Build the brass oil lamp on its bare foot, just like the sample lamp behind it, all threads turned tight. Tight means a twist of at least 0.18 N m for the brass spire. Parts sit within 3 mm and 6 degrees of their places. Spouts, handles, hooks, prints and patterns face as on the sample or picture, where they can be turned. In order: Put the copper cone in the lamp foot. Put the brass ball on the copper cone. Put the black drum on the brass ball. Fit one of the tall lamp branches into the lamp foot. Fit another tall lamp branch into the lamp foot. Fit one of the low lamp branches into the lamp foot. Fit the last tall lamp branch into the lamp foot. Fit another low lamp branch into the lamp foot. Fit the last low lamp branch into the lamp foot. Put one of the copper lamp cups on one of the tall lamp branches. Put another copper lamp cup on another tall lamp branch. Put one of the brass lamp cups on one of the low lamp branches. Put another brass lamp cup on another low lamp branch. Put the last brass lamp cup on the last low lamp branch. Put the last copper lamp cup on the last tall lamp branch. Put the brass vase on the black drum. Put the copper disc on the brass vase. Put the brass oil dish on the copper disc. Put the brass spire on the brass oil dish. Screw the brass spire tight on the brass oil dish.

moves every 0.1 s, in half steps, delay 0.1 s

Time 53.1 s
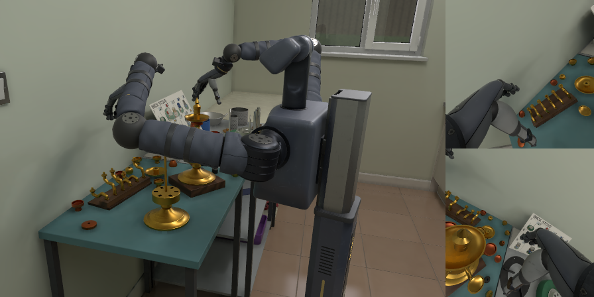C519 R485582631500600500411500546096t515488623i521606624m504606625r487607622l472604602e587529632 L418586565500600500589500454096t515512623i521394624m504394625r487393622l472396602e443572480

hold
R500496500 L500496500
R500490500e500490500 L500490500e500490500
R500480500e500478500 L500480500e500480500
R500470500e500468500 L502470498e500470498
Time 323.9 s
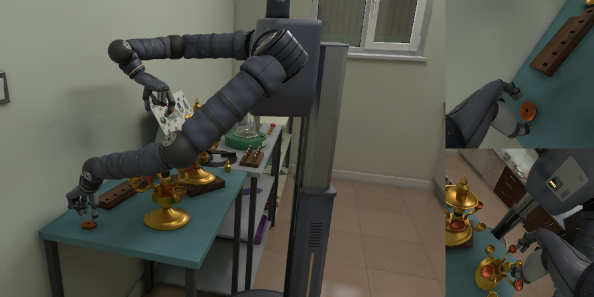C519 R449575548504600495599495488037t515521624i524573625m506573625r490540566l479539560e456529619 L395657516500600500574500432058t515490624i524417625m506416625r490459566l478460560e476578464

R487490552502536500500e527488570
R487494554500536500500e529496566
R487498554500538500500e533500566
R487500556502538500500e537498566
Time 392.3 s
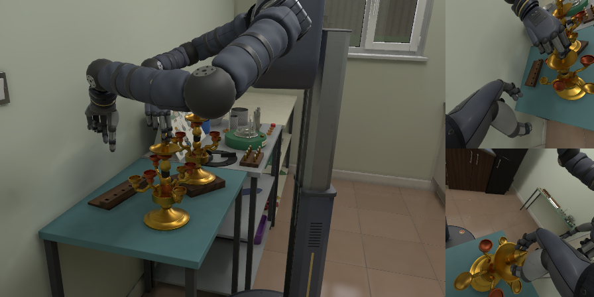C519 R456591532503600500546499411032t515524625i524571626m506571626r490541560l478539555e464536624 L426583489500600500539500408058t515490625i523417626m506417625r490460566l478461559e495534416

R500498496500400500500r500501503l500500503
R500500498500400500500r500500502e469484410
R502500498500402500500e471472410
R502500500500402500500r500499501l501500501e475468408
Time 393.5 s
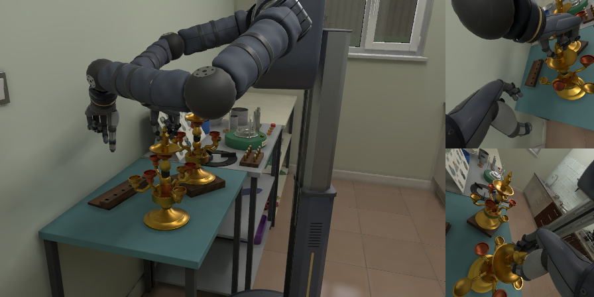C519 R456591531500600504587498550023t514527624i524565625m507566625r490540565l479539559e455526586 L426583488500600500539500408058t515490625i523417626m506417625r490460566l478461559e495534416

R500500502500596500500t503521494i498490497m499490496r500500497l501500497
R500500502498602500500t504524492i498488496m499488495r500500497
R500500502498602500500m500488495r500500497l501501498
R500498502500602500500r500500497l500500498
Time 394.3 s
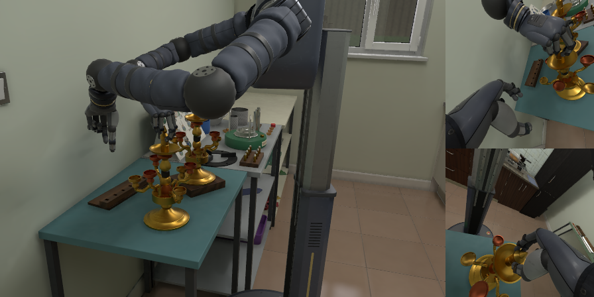C519 R456591531504600502565499424022t514529624i524565625m506566625r490540559l479540553e462531622 L426583488500600500539500408058t515490625i523417626m506417625r490460566l478461559e495534416

R500500502498592502500t503519494r500501498l500501499
R502500502500588500500i498490497m499490496r499501499l500501499e529508550
R502500502500586500500t503517495e546550539
R500500502500580502500t501508498i499495499m500495499e552572525
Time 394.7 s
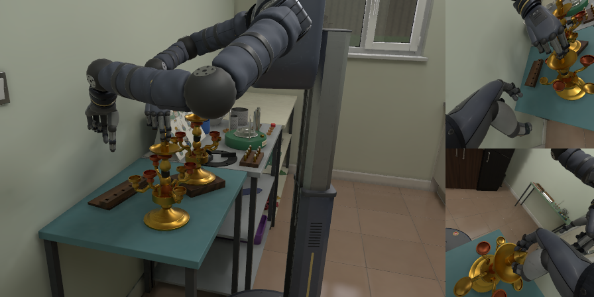C519 R457591531504600499503499400022t514528624i524565625m506566625r490541557l478541552e469535634 L426583488500600500539500408058t515490625i523417626m506417625r490460566l478461559e495534416

R500500502500574502500t501500500i500501500m501500500r501499501l500499501
R500498502500538502500t500498500i500502500m501502500
R498500502500486500500t500497500i500503500m500502500
R498502502502444500500t500497500i500502500m500502500
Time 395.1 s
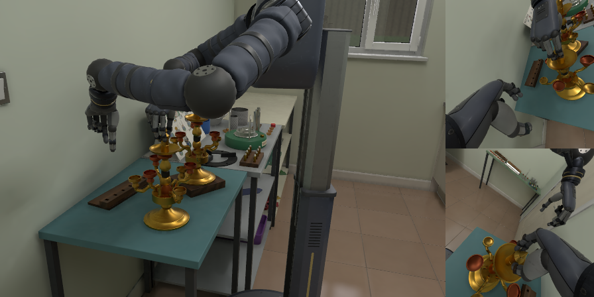C519 R457591531502600498471498404027t514526624i524568626m507569626r491540558l478540552e473541635 L427583488500600500539500408058t515490625i523417626m506417625r490460566l478461559e495534416

R498502500500422500500
R498500498500414498500m500501499
R498498498500412500500
R502498498500410500500m500499500
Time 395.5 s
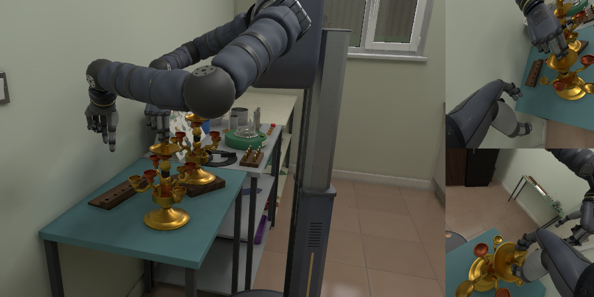C519 R456591532503600500522499403031t514524624i524570626m507571625r491540558l478540552e466534629 L426583489500600500539500408058t515490625i523417626m506417625r490460566l478461559e495534416

R502498498498408498500
R500498498498408498500r500500501l501500501
R500500498500408500500t501499500r500499502l501498503
R500500498500416502500t501508501i500494500m500494500r499500508l501499507
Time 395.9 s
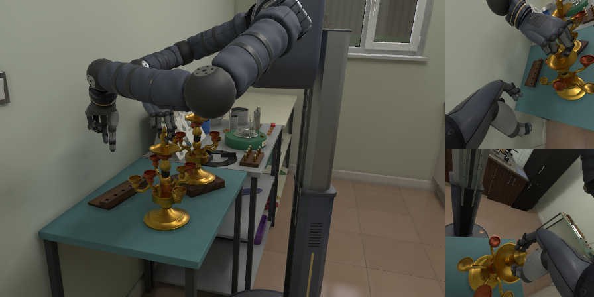C519 R456591531504600501578498438030t514524624i524570626m507570626r491540558l479540553e460534613 L426583488500600500539500408058t515490625i523417626m506417625r490460566l478461559e495534416

R500500498500430500500t501510501
R500500500500452500500t501505500i500493500m500497500
R500500502500476500500t500507497i499495498m500496498
Rt500520492i498489496m499490495r500500498l500500498
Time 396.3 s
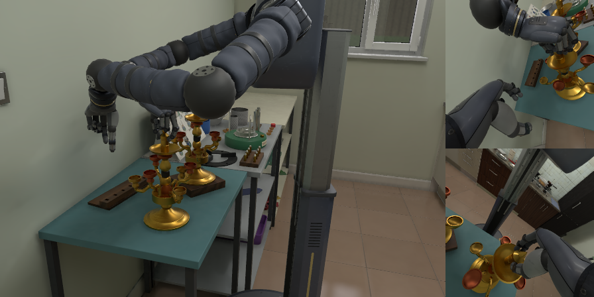C519 R456591531503600502598498479024t516527625i525566626m507566626r490540566l479539560e458533603 L426583488500600500539500408058t515490625i523417626m506417625r490460566l478461559e495534416

Rt501530488i497485494m499486493r500500497
Rt502534486i497483494m499484493r500500497l501500497
R500498500502516502500t501525491i498487496m500488495r500500497
R500498502502544502500t501523492i498488496m500489496r500500497l501500497e506500542
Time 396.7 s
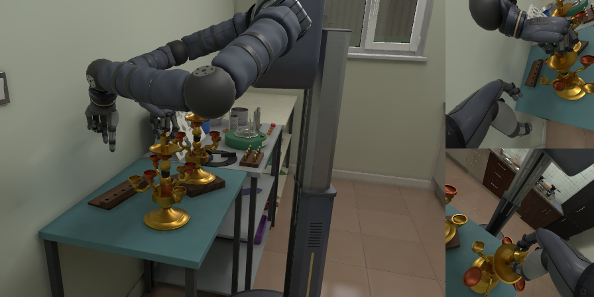C519 R456591531503600502598498478021t516529624i524565625m505566625r490540563l479539557e458533604 L426583488500600500539500408058t515490625i523417626m506417625r490460566l478461559e495534416

R500498502500572500500t501523492r500500497
R500500502498592500500t502527490i498487496m500487495r500500497l500500498
R500500502498604500500t503530488i498485495m500485494r500501497l500500498e533506594
R500500502500608500500t505532487i497484495m499483493l500500498
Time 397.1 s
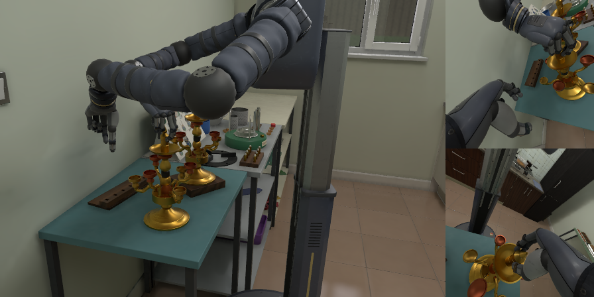C519 R456591531503600501571499429021t513529624i525565625m506567625r490540559l479539554e463535621 L426583489500600500539500408058t515490625i523417626m506417625r490460566l478461559e495534416

R500500500500598500500t507532487r500501498l500501498
R498498500500584500500m499481492
R496498500498560500500t510532486r499501499l500501499
hold
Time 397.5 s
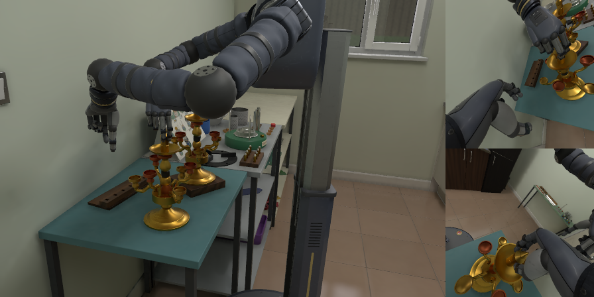C519 R457591531504600498508498400020t508530624i524563625m506567625r490541557l478540552e469535633 L427583488500600500539500408058t515490625i523417626m506417625r490460566l478461559e495534416

R496498500500508502500t513532486r500502499l500501499
hold
hold
hold
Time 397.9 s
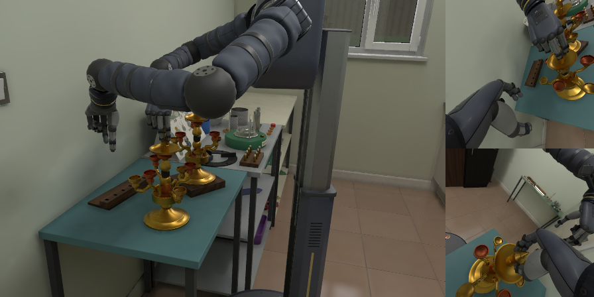C519 R457591531503600498505498400020t509530623i524564625m506567625r490543556l478541551e469535633 L426583488500600500539500408058t515490625i523417626m506417625r490460566l478461559e495534416

R496498500502510500500t514532487i497484494
R496498500502518500500
R496498500502522500500
R496498500500522500500
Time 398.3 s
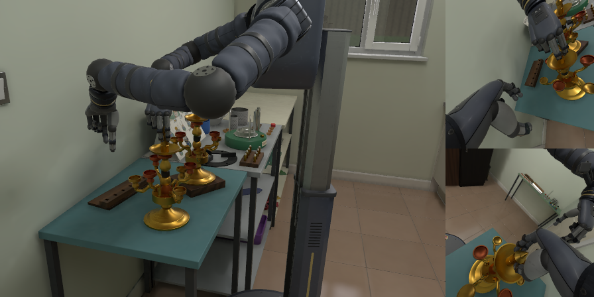C519 R457591531504600498497498400020t510530624i525563625m506567625r490543556l478541551e470536634 L426583488500600500539500408058t515490625i523417626m506417625r490460566l478461559e495534416

R496498502500514502500t515533486
hold
hold
Rt512525491i497488495m499486494
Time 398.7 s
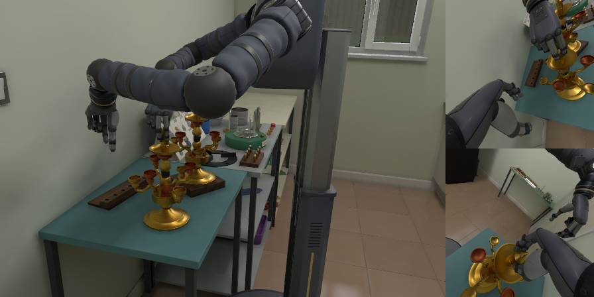C519 R457591531503600497490498401020t511529624i525563625m506567625r490543556l478541551e470536635 L426583488500600500539500408058t515490625i523417626m506417625r490460566l478461559e495534416

Rt504509498i499496499m500495499
Rt500499500i500501500m500501500
Rt500498500i500502500m500502500
Rt500497500i500503500m500503500
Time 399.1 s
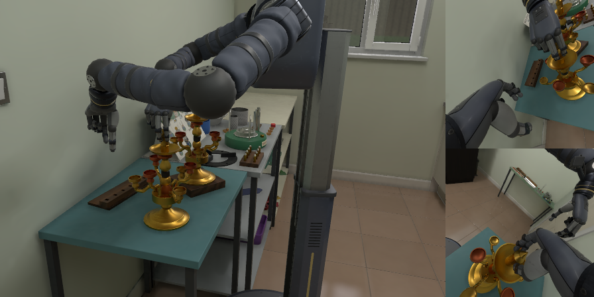C519 R456591531503600498489498401026t510527624i526567625m506569626r490543556l478541551e470536635 L426583488500600500539500408058t515490625i523417626m506417625r490460566l478461559e495534416

Rt500496500i500503500m500504500
Rt502493500i499506500m500505500r500498504l500499504
Rt504495500i498506499m500502499r500499504l500499503
Ri498503500r500498507l501498505
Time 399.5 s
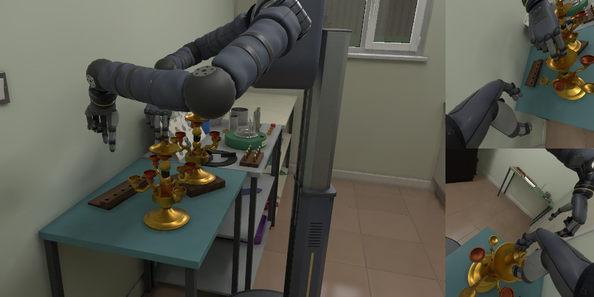C519 R456591532503600498489498401037t513521624i524573625m506573625r490542560l478540554e470536635 L426583488500600500539500408058t515490625i523417626m506417625r490460566l478461559e495534416

Ri499500500m500499500l500500503
Rt501500500r499500503l500500503
R502490500r500500502l500500502
R502478500r500500502
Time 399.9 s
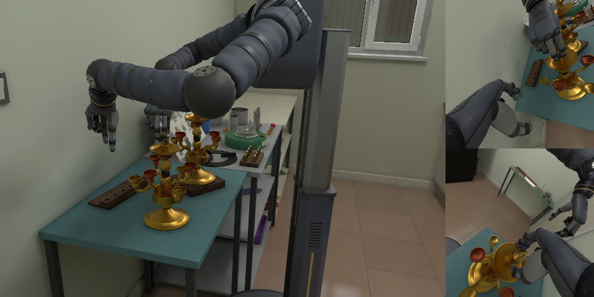C519 R456590531503600498489498401037t514521624i524572625m506573625r490541564l478540557e470536635 L426583488500600500539500408058t515490625i523417626m506417625r490460566l478461559e495534416

R500466500l501500501
R500460500r500500501l501500501
R506456500500498498500
R516456500500494498500l500499501
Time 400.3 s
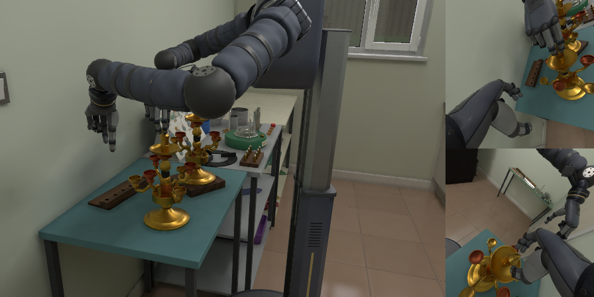C519 R457582531503600498490498401037t514521624i524572625m506572625r490541566l479540559e469532635 L426583488500600500539500408058t515490625i523417626m506417625r490460566l478461559e495534416

R538466500500484500500e492478502
R558474501500472500500
R572480501500468500500
R574480501500466500500
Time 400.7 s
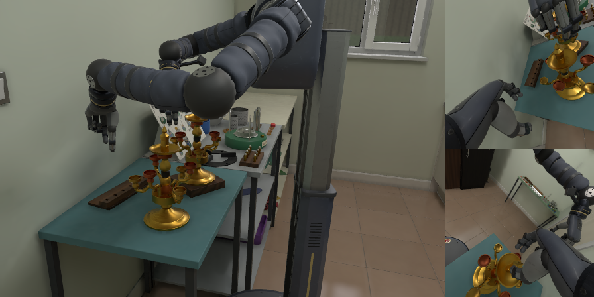C519 R468576532503600498507498400037t514521624i524572625m506572625r490541566l478539559e468529636 L426583488500600500539500408058t515490625i523417626m506417625r490460566l478461559e495534416

R574480499500466500500
R568482499500468500500
R552486501500476498500
R534492500502484498500
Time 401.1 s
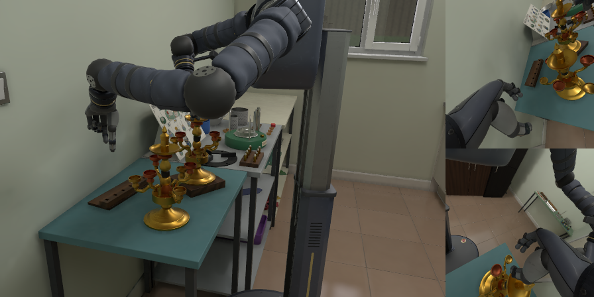C519 R483572532503600499530498405037t514521624i524572625m506572625r490541566l478539559e466528634 L426583488500600500539500408058t515490625i523417626m506417625r490460566l478461559e495534416

R516496500
R506498500500498500500
hold
hold
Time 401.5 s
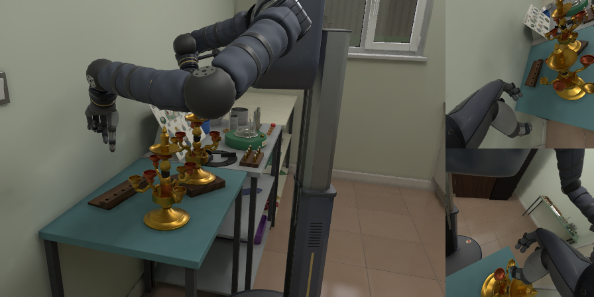C519 R484571532503600500532499405037t514521624i524572625m506572625r490541566l478539559e466528633 L426583488500600500539500408058t515490625i523417626m506417625r490460566l478461559e495534416

hold
hold
hold
hold
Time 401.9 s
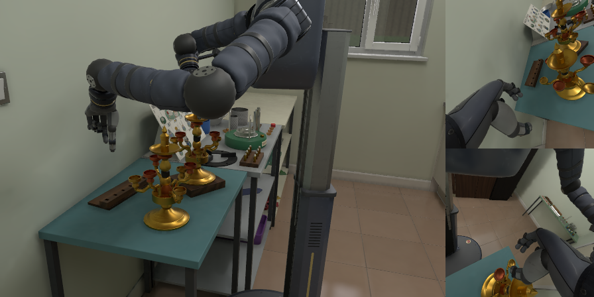C519 R484571532503600500532499405037t514521624i524572625m506572625r490541566l478539559e466528633 L426583488500600500539500408058t515490625i523417626m506417625r490460566l478461559e495534416

hold
hold
hold
hold
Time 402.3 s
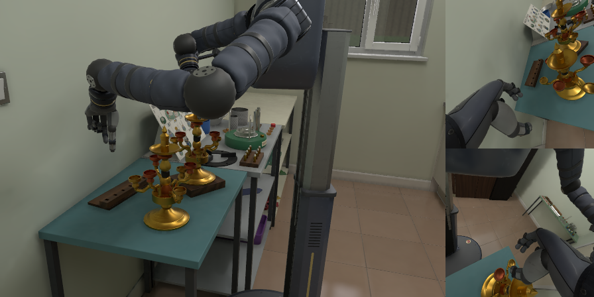C519 R484571532503600500532499405037t514521624i524572625m506572625r490541566l478539559e466528633 L426583488500600500539500408058t515490625i523417626m506417625r490460566l478461559e495534416

done
